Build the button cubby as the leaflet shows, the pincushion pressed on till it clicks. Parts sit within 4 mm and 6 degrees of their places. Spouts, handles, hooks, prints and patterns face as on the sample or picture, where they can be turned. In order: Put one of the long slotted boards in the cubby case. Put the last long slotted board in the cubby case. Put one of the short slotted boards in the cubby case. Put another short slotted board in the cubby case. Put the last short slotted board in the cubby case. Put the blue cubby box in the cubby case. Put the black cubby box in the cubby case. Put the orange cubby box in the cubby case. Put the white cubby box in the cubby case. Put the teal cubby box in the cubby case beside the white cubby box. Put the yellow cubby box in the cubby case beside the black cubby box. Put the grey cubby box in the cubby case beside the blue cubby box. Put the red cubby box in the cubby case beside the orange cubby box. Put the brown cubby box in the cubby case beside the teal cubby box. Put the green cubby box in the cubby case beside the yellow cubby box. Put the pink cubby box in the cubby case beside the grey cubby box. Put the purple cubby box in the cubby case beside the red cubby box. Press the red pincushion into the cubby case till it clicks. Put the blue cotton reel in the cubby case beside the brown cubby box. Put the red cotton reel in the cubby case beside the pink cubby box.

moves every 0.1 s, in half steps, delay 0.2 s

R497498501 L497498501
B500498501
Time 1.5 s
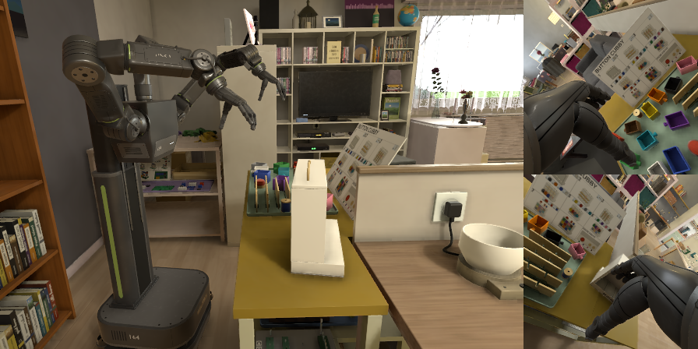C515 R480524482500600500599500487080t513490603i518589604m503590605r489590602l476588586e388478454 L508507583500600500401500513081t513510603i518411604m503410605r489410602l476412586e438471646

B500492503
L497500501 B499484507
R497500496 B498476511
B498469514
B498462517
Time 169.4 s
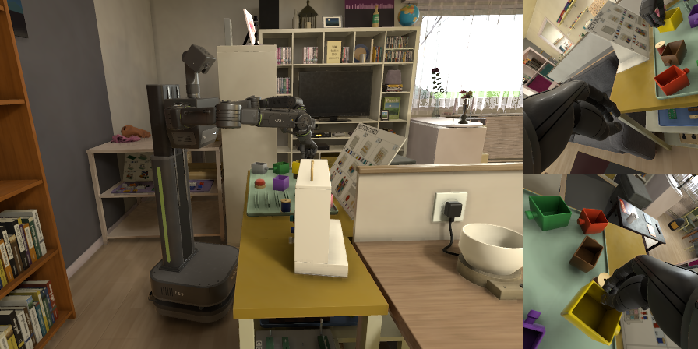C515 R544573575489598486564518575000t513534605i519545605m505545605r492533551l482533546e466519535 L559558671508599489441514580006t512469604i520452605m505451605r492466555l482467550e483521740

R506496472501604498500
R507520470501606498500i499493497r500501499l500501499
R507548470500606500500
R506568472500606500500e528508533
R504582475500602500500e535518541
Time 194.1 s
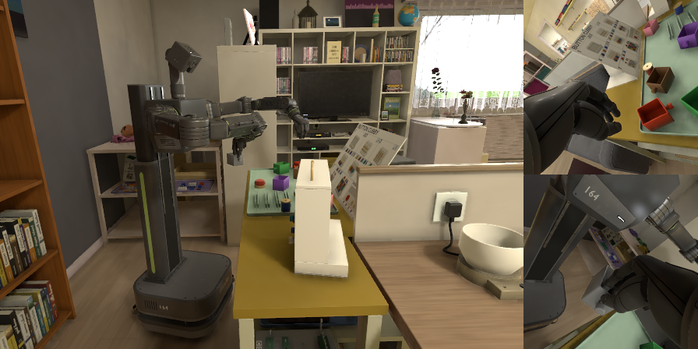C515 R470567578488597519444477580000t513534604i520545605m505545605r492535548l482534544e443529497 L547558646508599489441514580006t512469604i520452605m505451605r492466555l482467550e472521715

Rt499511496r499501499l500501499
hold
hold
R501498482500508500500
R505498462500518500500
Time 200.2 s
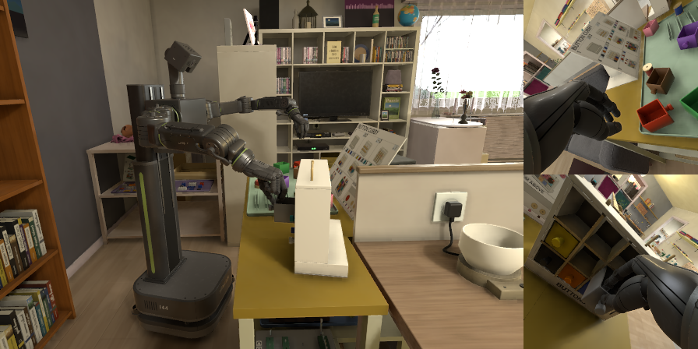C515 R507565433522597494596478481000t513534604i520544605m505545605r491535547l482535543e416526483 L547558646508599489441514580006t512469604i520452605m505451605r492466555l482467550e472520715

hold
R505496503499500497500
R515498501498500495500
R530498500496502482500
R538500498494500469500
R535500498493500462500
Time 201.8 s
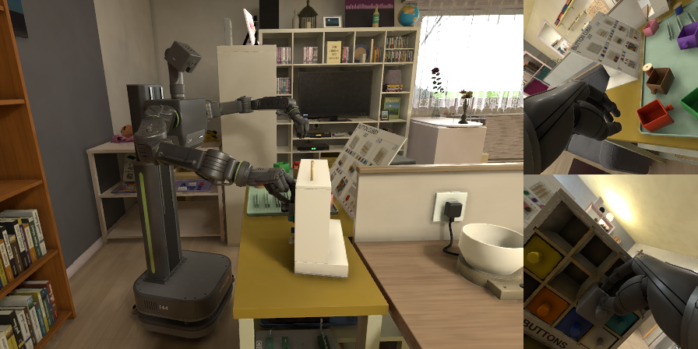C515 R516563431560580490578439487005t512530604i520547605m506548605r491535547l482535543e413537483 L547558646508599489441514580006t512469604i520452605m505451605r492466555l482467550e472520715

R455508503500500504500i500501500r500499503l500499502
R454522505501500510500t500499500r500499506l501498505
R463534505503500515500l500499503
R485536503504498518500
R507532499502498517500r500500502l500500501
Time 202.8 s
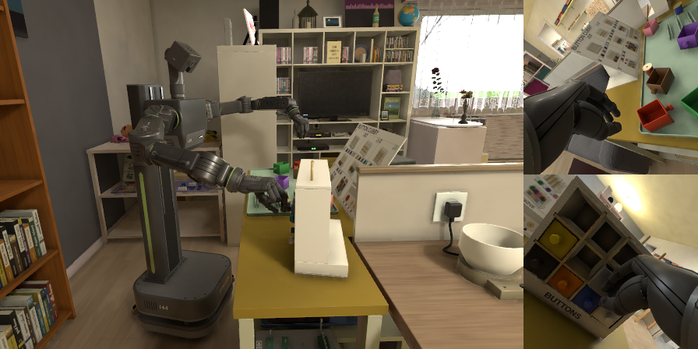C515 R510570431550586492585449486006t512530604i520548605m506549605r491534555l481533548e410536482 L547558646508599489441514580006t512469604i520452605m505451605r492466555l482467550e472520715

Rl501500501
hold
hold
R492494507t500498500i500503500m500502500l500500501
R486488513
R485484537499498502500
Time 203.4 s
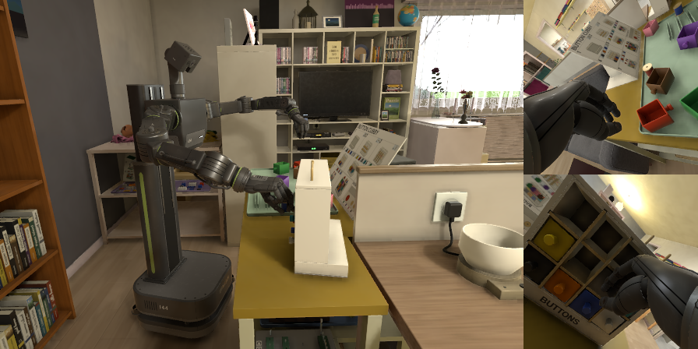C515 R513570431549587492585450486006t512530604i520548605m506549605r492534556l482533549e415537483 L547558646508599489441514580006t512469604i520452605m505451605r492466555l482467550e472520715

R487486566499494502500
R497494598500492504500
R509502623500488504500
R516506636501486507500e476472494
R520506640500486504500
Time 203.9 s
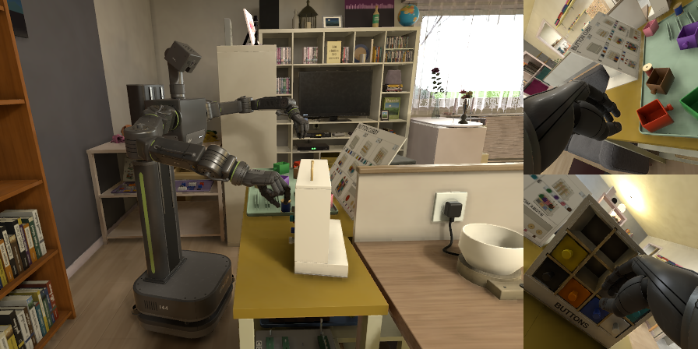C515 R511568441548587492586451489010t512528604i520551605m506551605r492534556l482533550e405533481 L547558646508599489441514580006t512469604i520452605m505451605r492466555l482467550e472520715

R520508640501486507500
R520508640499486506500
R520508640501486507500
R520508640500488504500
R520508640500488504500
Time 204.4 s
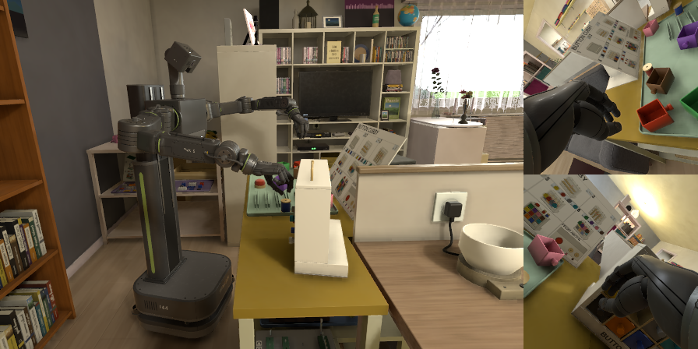C515 R515570471545589496589455498010t512528604i520551605m506551605r492534556l482533550e402529480 L547558646508599489441514580006t512469604i520452605m505451605r492466555l482467550e472521715

R519508637499488506500
R519508637501486507500
R519508637501486507500
R519510637500486504500e565514519
R519508637500488504500
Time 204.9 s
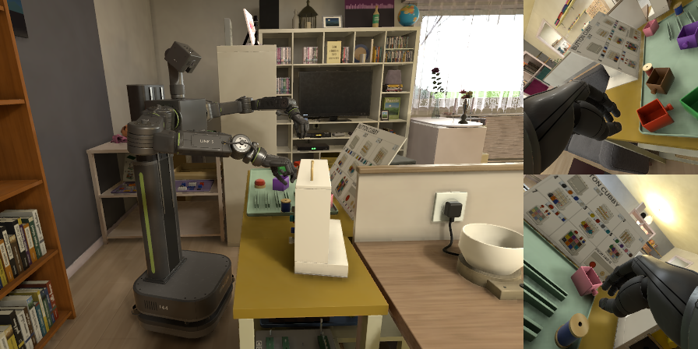C515 R521572504540592500591460508010t512528604i520551605m506551605r492534556l482533550e412532482 L547558646508599489441514580006t512469604i520452605m505451605r492466555l482467550e472521715

R519510637499488506500
R519508637499488506500
R519510637499486506500
R519508637500486504500e584512547
R519508637500486504500
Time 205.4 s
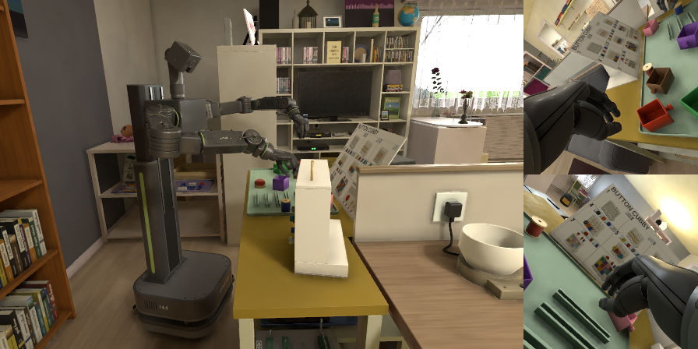C515 R525575532536593503592464516010t512528604i520551605m506551605r492534556l482533550e425535487 L547558646508599489441514580006t512469604i520452605m505451605r492466555l482467550e472521715

R519508637500488504500
R519510637499488506500
R519510637499488506500
R518508635499486506500e576508582
R517508637500486504500e574502590
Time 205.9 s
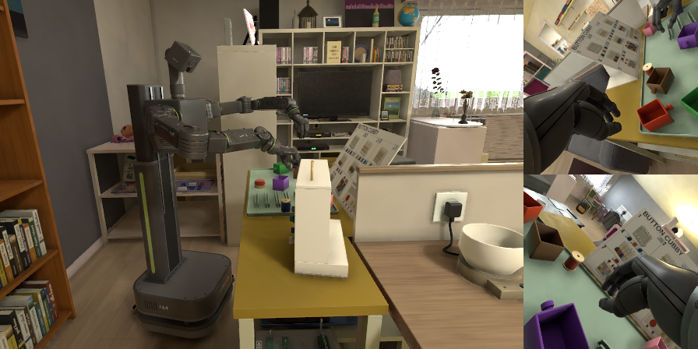C515 R531577566531595506591469526010t512528604i520551605m506551605r492534556l482533550e447539503 L547558646508599489441514580006t512469604i520452605m505451605r492466555l482467550e472520715

R518508635500486504500
R517508637500488504500
R518508635500488504500
R518508635500488504500
R519508630500488504500e541498618
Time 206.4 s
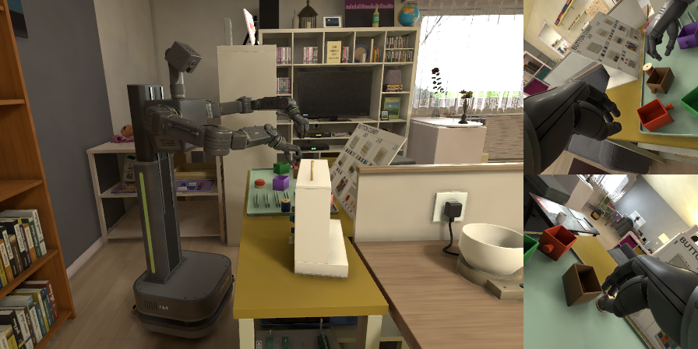C515 R535580593526596508590473534010t512528604i520551605m506551605r492534556l482533550e460540519 L547558646508599489441514580006t512469604i520452605m505451605r492466555l482467550e472521715

R516506622500488504500e533494616
R512504595500490504500e521496593
R509502568e512498570
R504500534
hold
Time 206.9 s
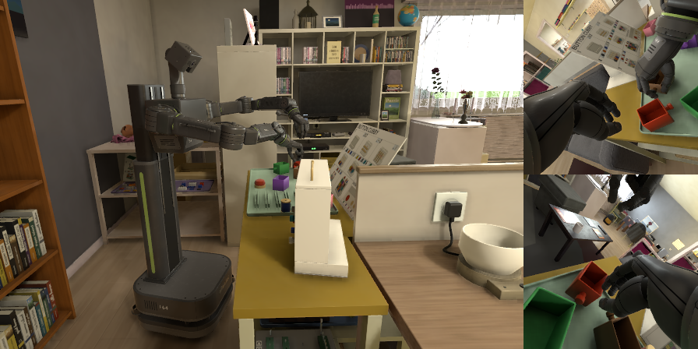C515 R540582621520597509588478543010t512528604i520551605m506551605r491534556l482533550e469540544 L547558646508599489441514580006t512469604i520452605m505451605r492466555l482467550e472520715

hold
hold
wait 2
R497498496
R498498495
hold
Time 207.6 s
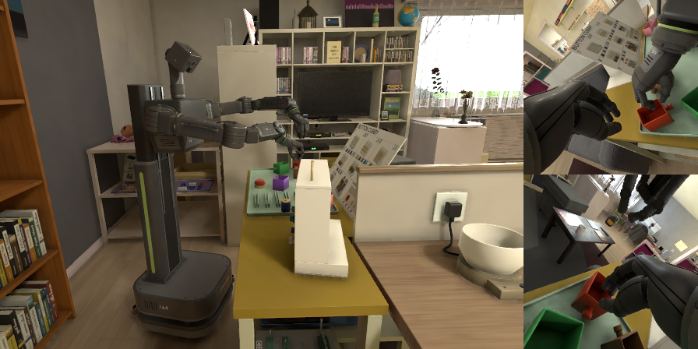C515 R540582626520597509587478543010t512528604i520551605m506551605r491534556l482533550e469540548 L547558646508599489441514580006t512469604i520452605m505451605r492466555l482467550e472521715

hold
hold
R496504500500498500500
R493512501
R491522500502498501500
R492526498
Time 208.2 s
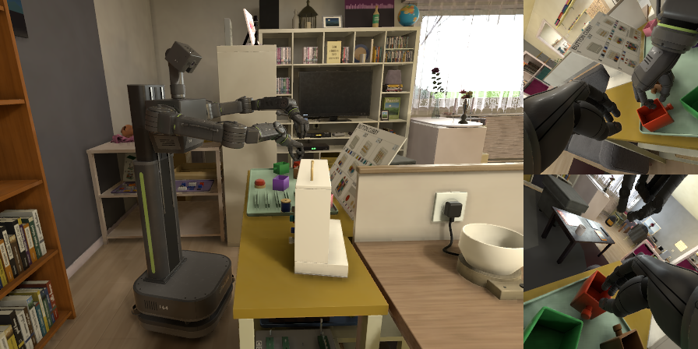C515 R540582625520597510587478544010t512528604i520551605m506551605r492534556l482533550e469540548 L547558646508599489441514580006t512469604i520452605m505451605r492466555l482467550e472521715

R494526499
R496520498
hold
R498504499
Rt500502500i500498500m500497500
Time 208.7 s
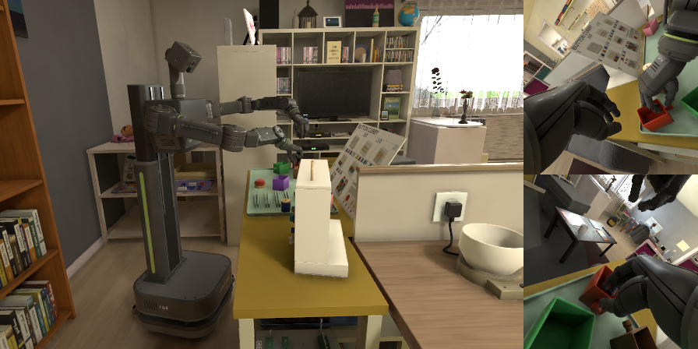C515 R540588626520598510587478544010t512528604i520551605m506551605r492534556l482533550e469543548 L547558646508599489441514580006t512469604i520452605m505451605r492466555l482467550e472521715

Rt500504500i500495500m500495500
Rm500494500
R498502499t500503501i500495500m500494500
Rt500503501i500495500m500495500
Rt500499500m500498499
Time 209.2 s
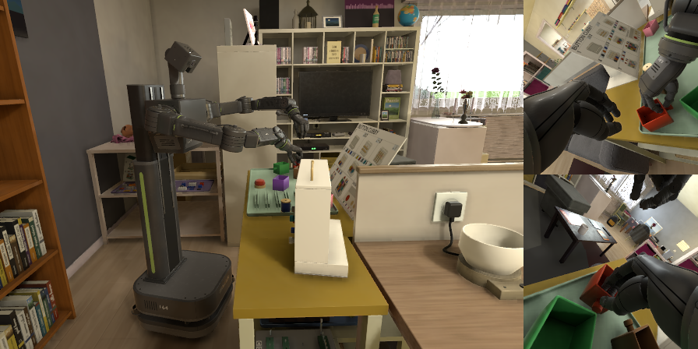C515 R540588626519598510587478544003t513532604i520548605m506547606r492534556l482533550e469543548 L547558646508599489441514580006t512469604i520452605m505451605r492466555l482467550e472521715

Rt501504498i499498499m499497498r500500499l500500499
Rt501510496i498497498m499495497r500500497l500500498
Rt502514494i498496497m499494496
Rl501500498
R496496498i499494498m499493497r500500498l501501498
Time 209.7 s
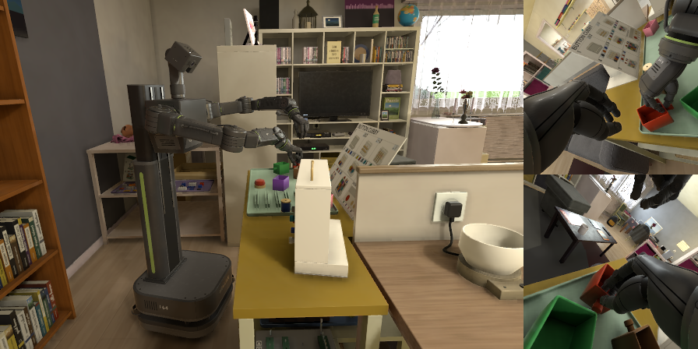C515 R540588626520598510587478544000t512533604i520545605m505544606r492534554l482533549e469544548 L547558646508599489441514580006t512469604i520452605m505451605r492466555l482467550e472521715

R496488498t501511496r500500498
R496474498501504498500r500500498l500500498
R498454499501508498500m500493496r500500498l500500498
R496436495500512500500
R487430482500514500500t501512496r500500498l500500498e506462485
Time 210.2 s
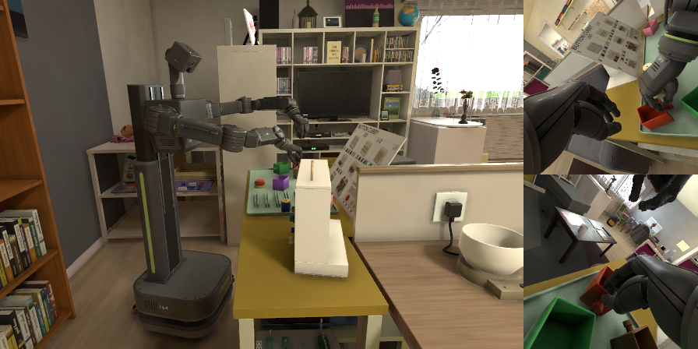C515 R539587626520597510587478544000t513533604i520545605m505544606r492534551l482534546e469543548 L547558646508599489441514580006t512469604i520452605m505451605r492466555l482467550e472521715

R475436462500514500500
R460452435500512500500
R446466410500510500500r500501498l500501499
R434478394500510500500
R429482387500510500500e459494387
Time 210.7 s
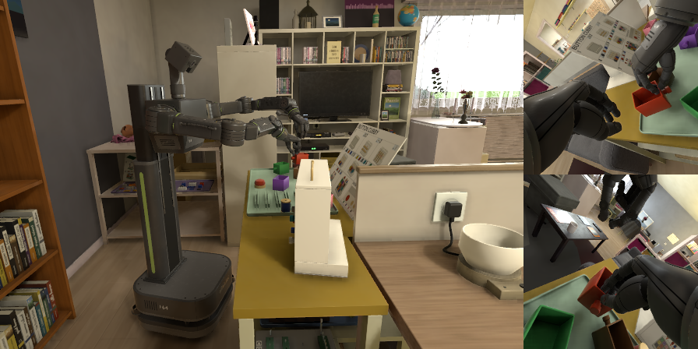C515 R536574620521597509591477535000t513533604i520545605m506544605r492534549l482534544e469536541 L547558646508599489441514580006t512469604i520452605m505451605r492466555l482467550e472521715

R428484384499510502500e453488393
R430484385499508502500e445486395
R433484384499508502500r500501500e435490397
R436484382499508502500e425492398
R441486377499510502500e418488404
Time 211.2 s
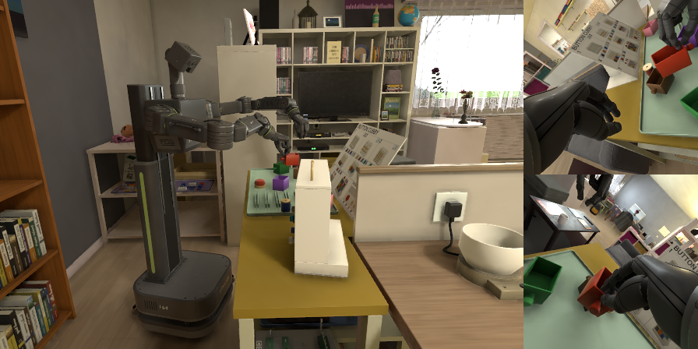C515 R520569594522597507593477528000t513533604i520545605m506544605r492534547l482535543e456535512 L547558646508599489441514580006t512469604i520452605m505451605r492466555l482467550e472521715

R446490376499510502500e411488411
R452490374499510502500e402488416
R455490372499510502500e396484424
R455488372499510502500
R456490370499510502500
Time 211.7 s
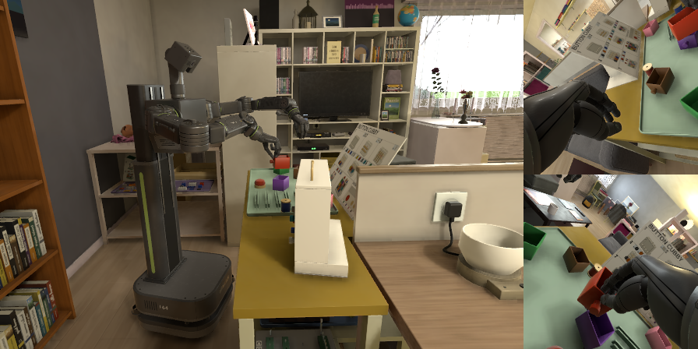C515 R509566570522597505595477521000t513533604i520545605m506544605r492535548l482535543e441533496 L547558646508599489441514580006t512469604i520452605m505451605r492466555l482467550e472521715

R460490372500510500500
R465492370500510500500
R473492369500510500500
R481494367499510502500
R487496368499510502500
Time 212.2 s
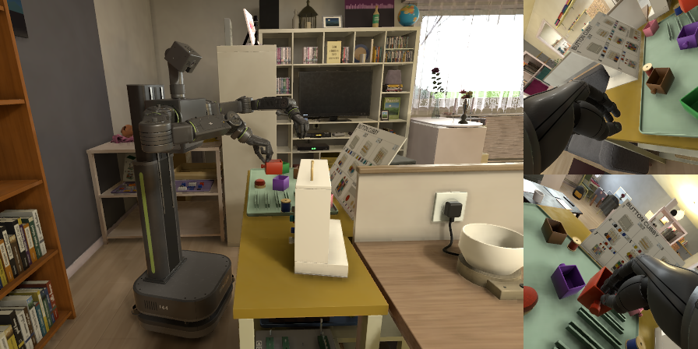C515 R500564542523597504596477514000t513533604i520545605m506544605r492535548l482535543e415530482 L547558646508599489441514580006t512469604i520452605m505451605r492466555l482467550e472521715

R489496369500510500500
R489496369500510500500
R490496367498510499500
R494496367498510499500
R500498368498510499500
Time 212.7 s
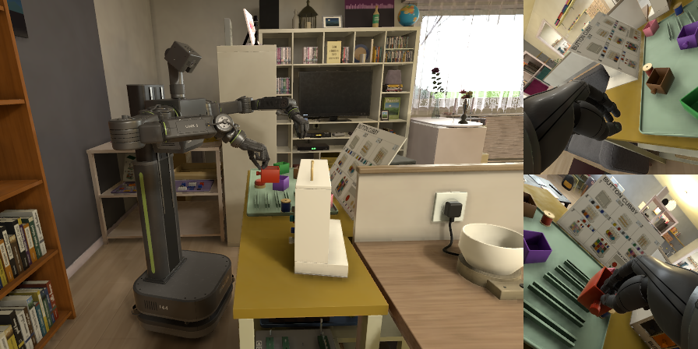C515 R497564512522597502597478507000t513533604i520545605m506544605r492535548l482535543e395527480 L547558646508599489441514580006t512469604i520452605m505451605r492466555l482467550e472521715

R507500370500510500500
R514502369500512500500
R518500369498512499500
R520502370498510499500
R521502373498510499500e544502499
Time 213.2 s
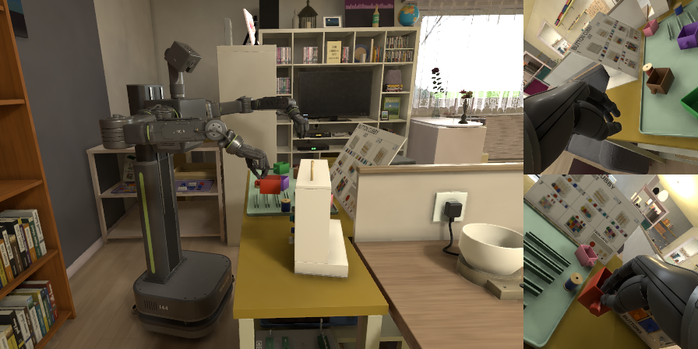C515 R497564483522598501598478500000t513533604i520545605m506544605r492535548l482535543e390526480 L547558646508599489441514580006t512469604i520452605m505451605r492466555l482467550e472521715

R522502375498510499500e555500500
R525502391498512499500
R525502411497514501500
R523500444497514501500
R520498472497514501500
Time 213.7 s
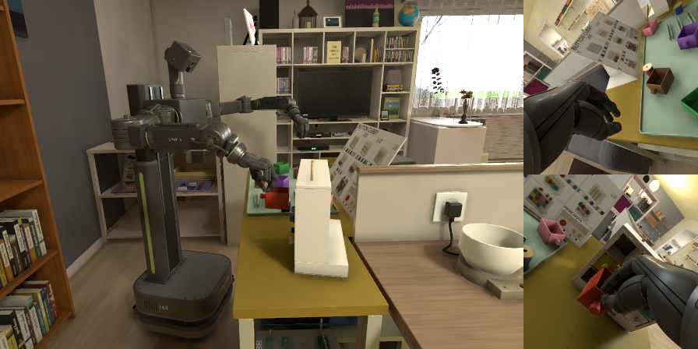C515 R502564454523597499597477492000t513533604i520545605m506544605r492535548l482535543e400527480 L547558646508599489441514580006t512469604i520452605m505451605r492466555l482467550e472520715

R512496491
R505496498498504499500
R501498503
hold
hold
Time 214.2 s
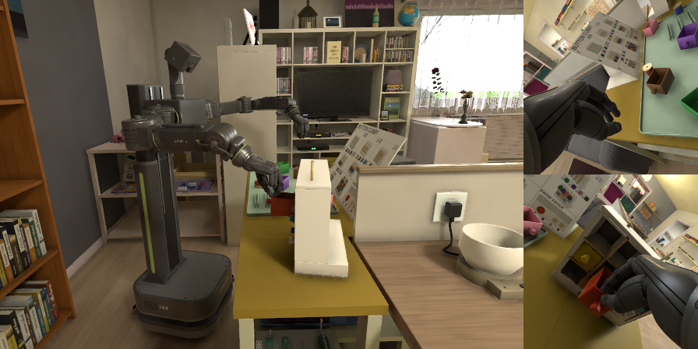C515 R506564446522597497596478484000t513533604i520545605m506544605r492535548l482535543e406528481 L547558646508599489441514580006t512469604i520452605m505451605r492466555l482467550e472520715

hold
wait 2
R498498504t500512495i499495498m499493497r500501499
hold
R498498504
hold
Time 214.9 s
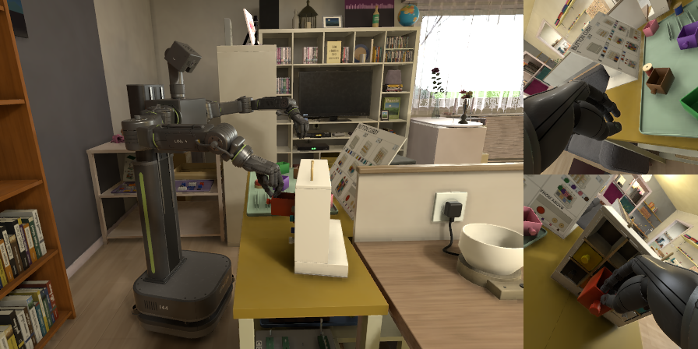C515 R506565446522597497596478484000t512534604i520545605m506544606r492536547l482535543e406528481 L547558646508599489441514580006t512469604i520452605m505451605r492466555l482467550e472520715

hold
R499494502497498496500
R501492503495498493500
R506492501492498489500
R509494500494498490500
R512494499495498493500
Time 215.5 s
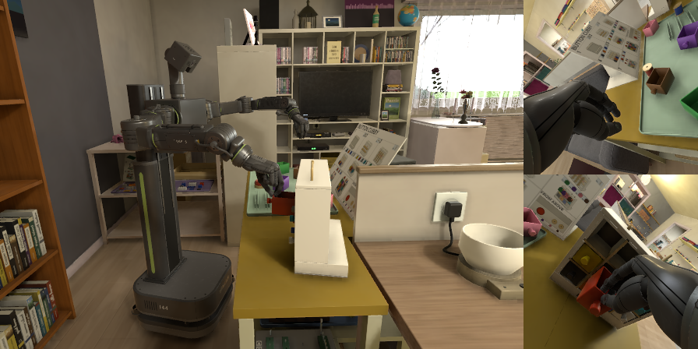C515 R506564447525597495596475486000t512534604i520545605m506544606r492536547l482535543e405528480 L547558646508599489441514580006t512469604i520452605m505451605r492466555l482467550e472520715

R512496499
R509498500
hold
hold
hold
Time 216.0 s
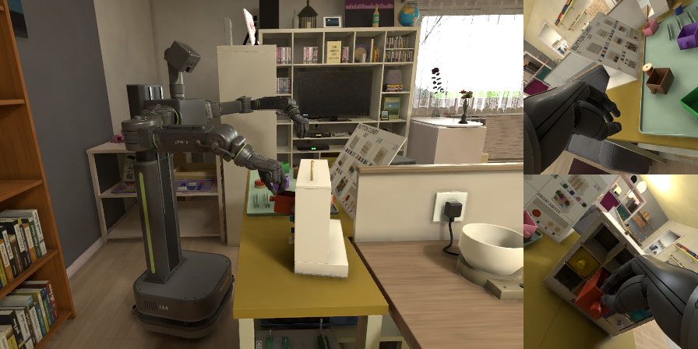C515 R509563446529596492595471487000t512533604i520544605m506544606r492536547l482535543e406528481 L547558646508599489441514580006t512469604i520452605m505451605r492466555l482467550e472520715

R497504501
R492504502501500498500
R486504501500500491500
R483504502500500484500
R483502502499500481500
R487502502498500483500
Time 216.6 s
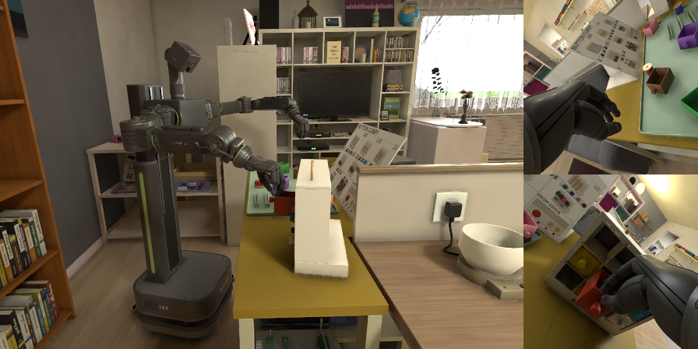C515 R508564446533594492593467488000t512533604i520544605m506544606r492536547l482535543e403529480 L547558646508599489441514580006t512469604i520452605m505451605r492466555l482467550e472520715

R492500502498500487500
R496500503
hold
hold
hold
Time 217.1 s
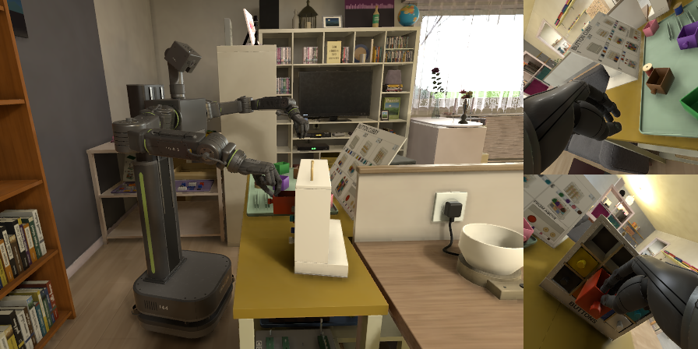C515 R506564446540591491590459488000t512533604i520544605m506544606r492536547l482535543e399529480 L547558646508599489441514580006t512469604i520452605m505451605r492466555l482467550e472520715

R499496502500500504500
R502494501499500506500t501512496m499492496
R506492501499500506500
R511492501499500506500
R513494500
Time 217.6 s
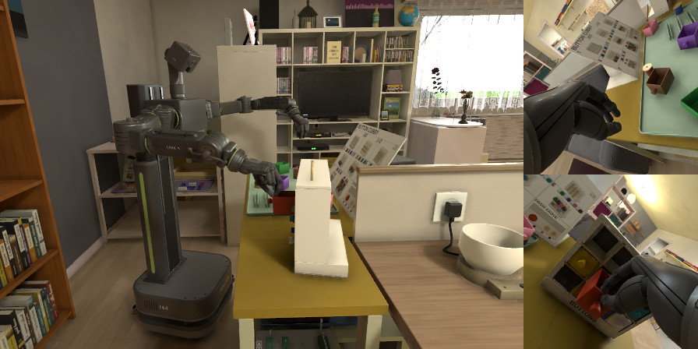C515 R507564446538592491591461488000t512533604i520544605m507544606r492536547l482535543e400529480 L547558646508599489441514580006t512469604i520452605m505451605r492466555l482467550e472520715

R511496501
R505498498
R502498501
hold
Ri499496499m498491495
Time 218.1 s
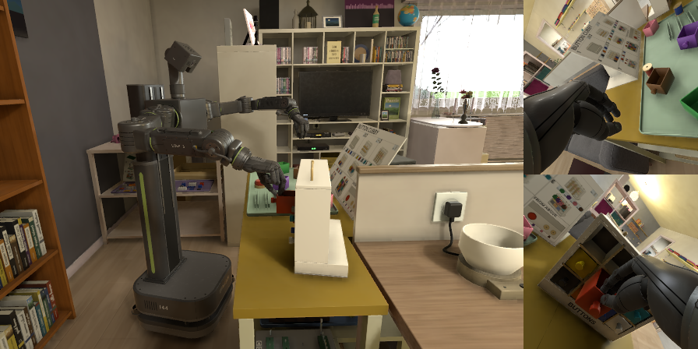C515 R509563446536593491592463488000t512533604i520545605m507544606r492536547l482535543e403529480 L547558646508599489441514580006t512469604i520452605m505451605r492466555l482467550e472520715

hold
R499498502
R506498501500502500500
R516498500
R531498496498504499500
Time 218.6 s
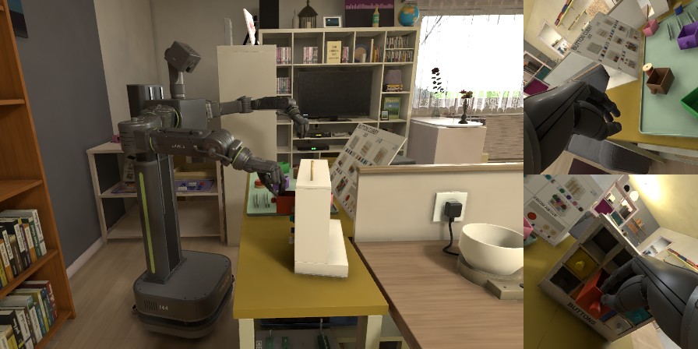C515 R509564446536593491592463488000t512533604i521545606m507544606r492536547l482535543e403529480 L547558646508599489441514580006t512469604i520452605m505451605r492466555l482467550e472520715

R541498495497504494500
R539498496497502485500
R527500496496500478500t501509497i499497498m498493496
R513498498503500474500t500503499i500499500m499498499
R501494498505498473500t500499500i500501500m500501500
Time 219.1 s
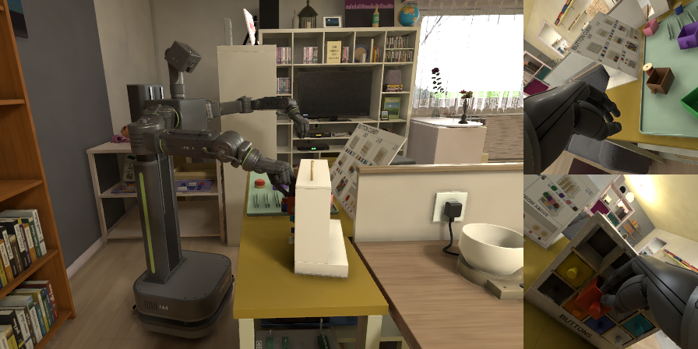C515 R517564445542590489589457487000t512533604i520545606m506544606r492536547l482535543e410531481 L547558646508599489441514580006t512469604i520452605m505451605r492466555l482467550e472520715

R496492500505498473500t500499500i500501500m501501500
R495490502501500473500t500498500i500502500m501502500
R495488502498500478500t500498500i500503500
R495484502i500503500m500504499r500500501l500500501
R487488502498500495500t500499500m499503499r500499503
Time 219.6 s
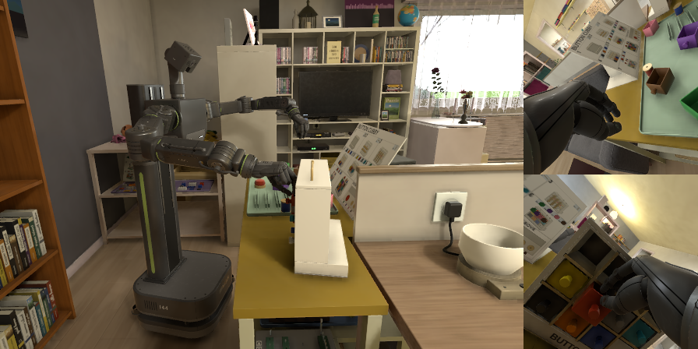C515 R518562444558581491580442487002t512531604i521547606m507546606r492536547l482535543e407535481 L547558646508599489441514580006t512469604i520452605m505451605r492466555l482467550e472520715

R479496505l500498505
R466506509500500500500i499500500r500498505l500499503
R456514510501500503500r500500504
R454526509501500510500r500500503l501500501
R462536507503500515500r500500503l501499503
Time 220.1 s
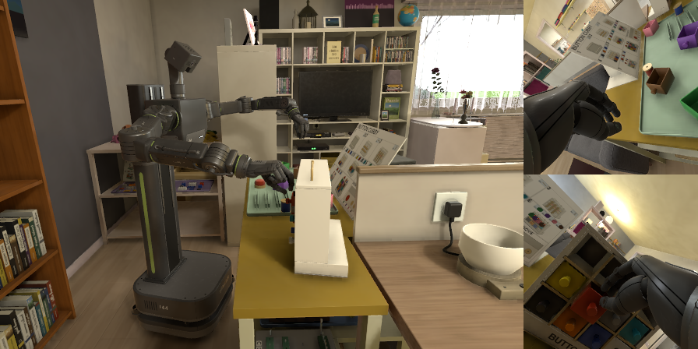C515 R514562445560579490578439487006t512530604i520549606m506549605r492534551l481533547e402535481 L547558646508599489441514580006t512469604i520452605m505451605r492466555l482467550e472520715

R485538503504500518500l500500501
R509532500504500518500l500500501
R527520496502500513500l500500501e546502504
R534508496501500507500
R529500497
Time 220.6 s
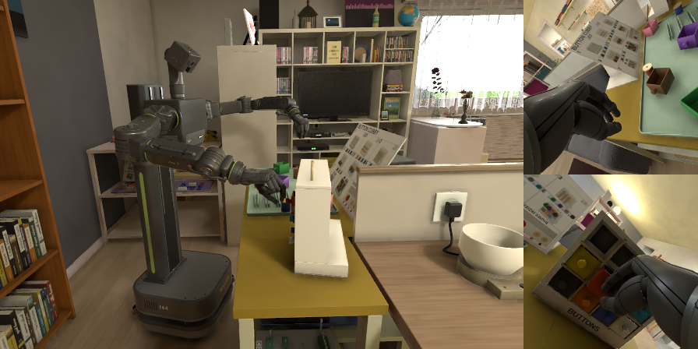C515 R510569446551585492584448486006t512530604i520549606m506549605r492534555l482533549e399534480 L547558646508599489441514580006t512469604i520452605m505451605r492466555l482467550e472520715

R520498497499500502500
R510498499
hold
hold
hold
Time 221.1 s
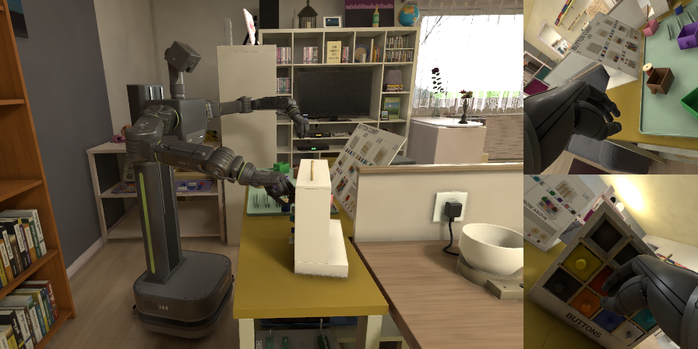C515 R515570445549587492586450486006t512530604i520549606m506549605r492534555l482533550e406535481 L547558646508599489441514580006t512469604i520452605m505451605r492466555l482467550e472520715

R492490507 L499506490500510500500t501503500i500497500m500498500
R483482511501502503500 L497516476500520500500
R470468530505508516500 L496530452500540500500
R461458547509516530500 L497542435500556500500t500501500
R456450565512526541500 L496552418500568500500
R458450570513534548500 L496558410500574500500
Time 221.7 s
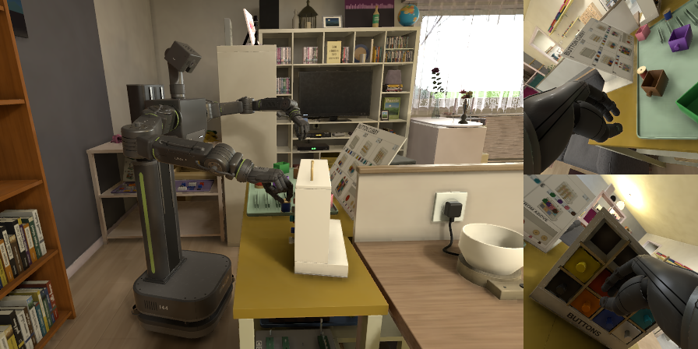C515 R513568447547588492587453484006t512530604i520549606m506549605r492534555l482533550e403532480 L547560642507599489450513586010t513472604i520449605m505449605r492466555l482467550e474522712

R466456559511532542500 L496558407500576500500
R476466544507524533500 L496558407501576498500
R486482526 L496556410501574498500e558530363
R492490514501504510500 L496552414501570498500
L494542431500556500500
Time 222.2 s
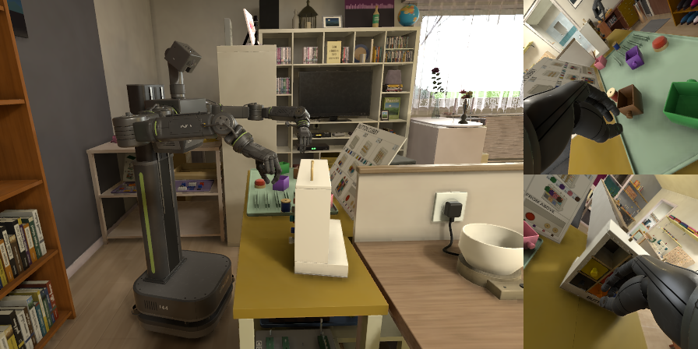C515 R504559460517598494591482463006t512530604i520549606m506549605r492534555l482533550e401525480 L546573622499599487503513599011t513472604i520449605m505449605r492466555l482467550e488530692

L493528453500540500500e520504395
L496514478501522498500e509496437
Le506492467
hold
hold
